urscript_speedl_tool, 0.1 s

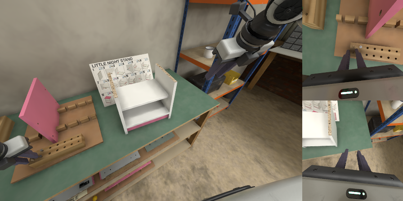R 250 229 389, 1 88 48, 97 -12 20, 36. L -520 506 173, -24 94 25, 72 0 70, 22. Base. Head -15 43. Camera 585, 0 69 73, 100 0 0

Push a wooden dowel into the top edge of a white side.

speedl(in_tool([0.000, 0.000, 0.000, 0.00, 0.00, 0.00]), a=5) # right
rq_move(184) # right
speedl(in_tool([0.000, 0.000, 0.000, 0.00, 0.00, 0.00]), a=5) # left
rq_move(255) # left
set_base([0.000, 0.000, 0.00])
set_head([0.00, 0.00])
